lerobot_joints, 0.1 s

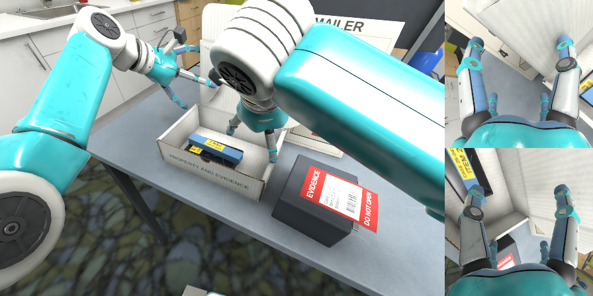R joints 38 -1 -54 89 -4 -99 133, 455 6 124, 57 -11 -81, 23 -93 29, 126, tips 0 -73 123, 73 0 123, 0 73 123, -73 0 123. L joints 22 -8 20 92 26 -70 51, 580 208 137, 69 -44 -57, -46 -88 12, 126, tips 0 76 122, 73 0 123, 0 -73 123, -73 0 123. Torso joints 596. Base. Head 14 46. Camera 153 20 352, 68 17 -72, 24 -97 0
{"right_j1.pos": 37.9, "right_j2.pos": -0.9, "right_j3.pos": -53.8, "right_j4.pos": 89.5, "right_j5.pos": -4.3, "right_j6.pos": -99.3, "right_j7.pos": 133.1, "right_grip.pos": 100, "right_thumb_x.pos": 0.0, "right_thumb_y.pos": -72.9, "right_thumb_z.pos": 123.4, "right_index_x.pos": 73.4, "right_index_y.pos": 0.0, "right_index_z.pos": 123.1, "right_middle_x.pos": 0.0, "right_middle_y.pos": 72.5, "right_middle_z.pos": 123.0, "right_ring_x.pos": -72.6, "right_ring_y.pos": 0.0, "right_ring_z.pos": 122.8, "left_j1.pos": 21.6, "left_j2.pos": -8.1, "left_j3.pos": 19.7, "left_j4.pos": 91.8, "left_j5.pos": 25.9, "left_j6.pos": -69.8, "left_j7.pos": 50.8, "left_grip.pos": 100, "left_thumb_x.pos": 0.0, "left_thumb_y.pos": 76.4, "left_thumb_z.pos": 121.7, "left_index_x.pos": 72.8, "left_index_y.pos": 0.0, "left_index_z.pos": 123.1, "left_middle_x.pos": 0.0, "left_middle_y.pos": -72.8, "left_middle_z.pos": 123.1, "left_ring_x.pos": -72.8, "left_ring_y.pos": 0.0, "left_ring_z.pos": 123.1, "t1.pos": 596.4, "forward.pos": 0.0, "left.pos": 0.0, "turn_left.pos": 0.0, "pan.pos": 13.9, "tilt.pos": 45.9}

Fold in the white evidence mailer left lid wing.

{"right_j1.pos": 36.8, "right_j2.pos": -0.4, "right_j3.pos": -54.6, "right_j4.pos": 91.0, "right_j5.pos": -5.7, "right_j6.pos": -98.8, "right_j7.pos": 134.4, "right_grip.pos": 100, "right_thumb_x.pos": 0.0, "right_thumb_y.pos": -73.0, "right_thumb_z.pos": 122.6, "right_index_x.pos": 73.3, "right_index_y.pos": 0.0, "right_index_z.pos": 123.1, "right_middle_x.pos": 0.0, "right_middle_y.pos": 73.2, "right_middle_z.pos": 122.9, "right_ring_x.pos": -88.9, "right_ring_y.pos": 0.0, "right_ring_z.pos": 114.2, "left_j1.pos": 17.3, "left_j2.pos": -9.3, "left_j3.pos": 18.9, "left_j4.pos": 100.1, "left_j5.pos": 25.6, "left_j6.pos": -73.9, "left_j7.pos": 52.0, "left_grip.pos": 100, "left_thumb_x.pos": 0.0, "left_thumb_y.pos": 73.3, "left_thumb_z.pos": 122.7, "left_index_x.pos": 72.8, "left_index_y.pos": 0.0, "left_index_z.pos": 123.1, "left_middle_x.pos": 0.0, "left_middle_y.pos": -72.8, "left_middle_z.pos": 123.1, "left_ring_x.pos": -72.8, "left_ring_y.pos": 0.0, "left_ring_z.pos": 123.1, "t1.pos": 596.0, "forward.pos": 0.1, "left.pos": 0.0, "turn_left.pos": 0.0, "pan.pos": 13.9, "tilt.pos": 45.9}
